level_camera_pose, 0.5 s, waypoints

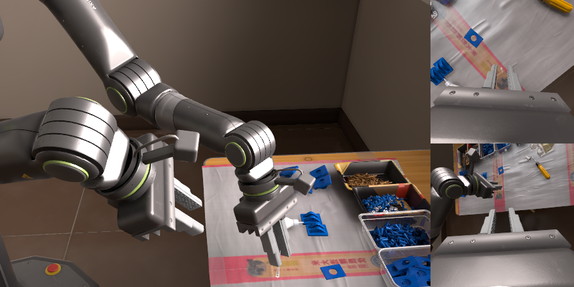R -31 392 440, 50 79 36, 8 37 -93, 26. L 112 583 553, 28 93 -25, -66 0 -75, 20. Camera 1360, 0 54 84, 100 0 0
R492598360550579536508537407026 L528646388528593475434500425020

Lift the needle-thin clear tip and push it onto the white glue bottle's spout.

L528647388528593475434500425017
